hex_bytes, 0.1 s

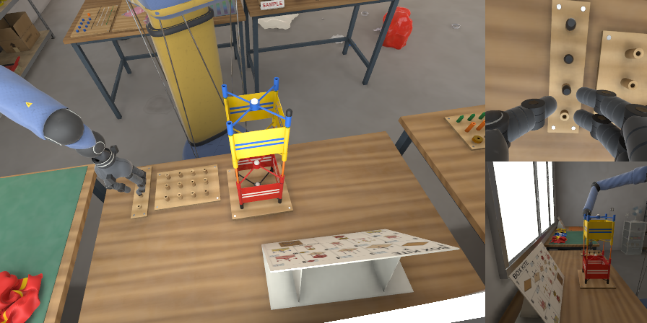R -451 786 486, 4 100 5, 99 -4 13, 22, tips 0 -23 176, 15 22 178, -15 21 178. Base. Camera 869, -5 80 60, 100 7 0

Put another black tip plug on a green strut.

7F98008317F87F580DDC5800800800800800800800800800800800800
